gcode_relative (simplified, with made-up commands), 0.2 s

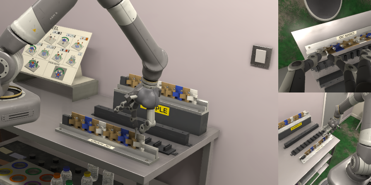R 531 -174 137, 2 21 -98, 8 97 21, 17, tips 0 -22 176, 30 117 164, 0 19 177, -30 121 160. Base. Camera -623 -1369 775, 66 69 -29, 74 -67 8

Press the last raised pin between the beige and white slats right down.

G91 G1 X-1.6 Y0.5 Z-10.0 A0.0 B0.0 C0.0 S18.3
M100 (index) 0.0 -0.5 1.2
M100 (ring) 0.0 0.2 0.0
